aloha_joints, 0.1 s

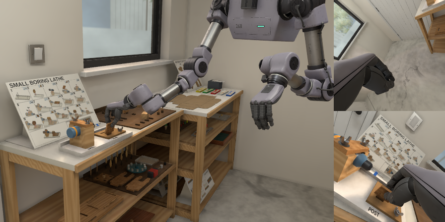R joints 29 -8 37 -67 -60 99, 607 -296 82, 13 -24 -96, 45 -85 27, 1, tips 15 39 124, 21 54 125, 5 54 125, -12 43 56, -28 40 51. L joints -20 10 135 0 -80 0, 345 322 213, -3 16 -99, -100 5 4, 0, tips 14 -41 123, 21 -51 125, 5 -50 125, -11 -51 122, -29 -52 109. Torso joints 787. Base. Camera 1154 927 493, -55 -79 -25, -83 56 4
[-0.349, 0.175, 2.359, 0.002, -1.401, 0.003, 0.00, 0.014, -0.041, 0.123, 0.021, -0.051, 0.125, 0.005, -0.050, 0.125, -0.011, -0.051, 0.122, -0.029, -0.052, 0.109, 0.498, -0.140, 0.647, -1.177, -1.044, 1.723, 0.01, 0.015, 0.039, 0.124, 0.021, 0.054, 0.125, 0.005, 0.054, 0.125, -0.012, 0.043, 0.056, -0.028, 0.040, 0.051, 0.787, 0.000, 0.000, 0.000]

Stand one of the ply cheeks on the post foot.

[-0.348, 0.175, 2.359, 0.002, -1.401, 0.003, 0.00, 0.015, -0.043, 0.123, 0.021, -0.048, 0.124, 0.005, -0.049, 0.125, -0.011, -0.051, 0.122, -0.029, -0.052, 0.109, 0.495, -0.142, 0.640, -1.184, -1.041, 1.734, 0.00, 0.018, 0.058, 0.116, 0.020, 0.044, 0.121, 0.005, 0.046, 0.120, -0.012, 0.043, 0.056, -0.028, 0.040, 0.051, 0.787, 0.000, 0.000, 0.000]
